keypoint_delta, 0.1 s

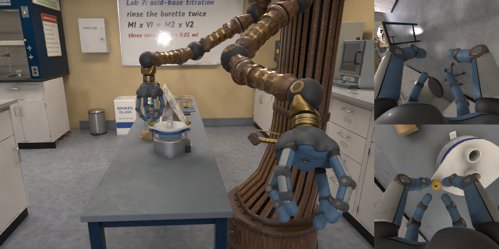R -187 339 1301, 1 100 1, 50 0 -86, 41, tips 0 -30 179, 30 0 179, 0 30 179, -30 0 179. L 221 304 431, -22 67 -71, -62 46 64, 70, tips 0 45 179, 45 0 179, 0 -45 179, -45 0 179. Base. Camera 522, 0 28 96, 100 1 0

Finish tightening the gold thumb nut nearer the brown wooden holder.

R500524500502500491495500506t500504500i495500500m500496500r504500500 L500500500497502503503498497t500500500i501500500m500500500r500500500 B500500500
